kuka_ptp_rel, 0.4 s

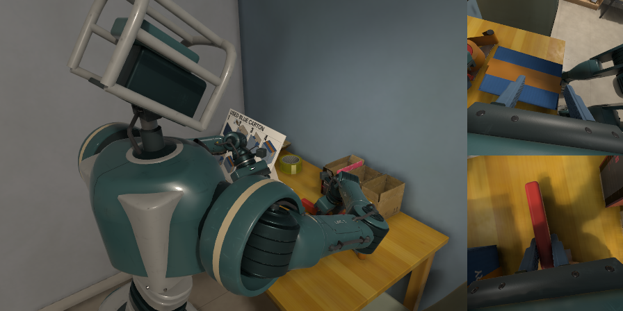R joints 62 14 -74 48 -97 60 -49, 600 -49 24, 12 42 -90, 97 -25 1, 22. L joints 57 41 -65 115 -84 68 -42, 358 17 194, -18 -66 -73, -96 27 0, 71. Torso joints 394. Base. Camera -229 -455 756, 63 62 -46, 67 -73 -7

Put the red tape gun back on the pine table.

R: PTP_REL {A1 0.06, A2 -0.20, A3 -0.17, A4 -0.21, A5 -0.13, A6 0.18, A7 0.10}
R: GRIP(54.9)
